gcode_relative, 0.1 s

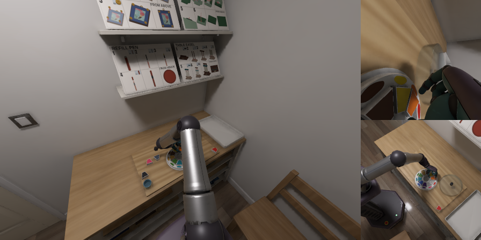R 595 -230 57, -33 -51 -80, 83 -55 0, 31, tips 15 15 124, 15 75 126, 7 45 63, -10 43 57, -22 41 51. Base. Camera 19 108 830, 69 -41 -59, -51 -86 0

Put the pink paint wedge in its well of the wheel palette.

G91 G1 X2.6 Y24.7 Z2.5 A1.9 B-1.6 C2.6 S38.3
M100 (thumb) -0.1 1.0 0.1
M100 (middle) 0.0 0.7 1.9
M100 (ring) 0.0 -1.0 3.6
M100 (little) 1.0 -1.3 3.7
